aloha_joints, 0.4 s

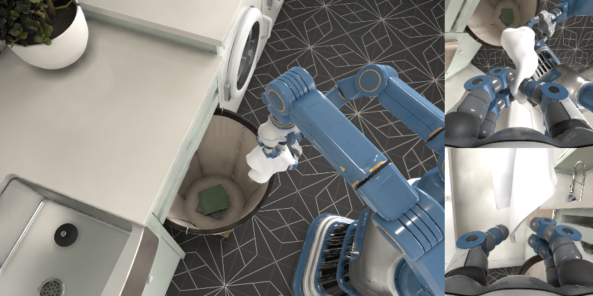R joints 39 77 20 82 59 84 -65, 502 -96 825, 16 92 35, 99 -17 0, 28, tips 0 -26 115, 15 24 117, -15 25 117. L joints -31 41 1 56 -18 93 80, 505 -17 1116, 0 0 -100, -67 -74 0, 2, tips 0 11 113, 18 -13 115, -17 -14 115. Torso joints 92. Camera 467 377 1898, 19 -39 -90, -93 -36 -4
[-0.535, 0.715, 0.019, 0.985, -0.313, 1.631, 1.397, 0.02, 0.000, 0.011, 0.113, 0.018, -0.013, 0.115, -0.017, -0.014, 0.115, 0.683, 1.347, 0.345, 1.432, 1.038, 1.458, -1.143, 0.25, 0.000, -0.026, 0.115, 0.015, 0.024, 0.117, -0.015, 0.025, 0.117, 0.092]

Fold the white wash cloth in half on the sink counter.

[-0.535, 0.715, 0.019, 0.985, -0.313, 1.632, 1.396, 0.00, 0.000, 0.002, 0.107, 0.015, -0.005, 0.110, -0.015, -0.006, 0.110, 0.670, 1.339, 0.357, 1.457, 1.054, 1.430, -1.153, 0.26, 0.000, -0.027, 0.116, 0.015, 0.025, 0.118, -0.015, 0.025, 0.118, 0.092]
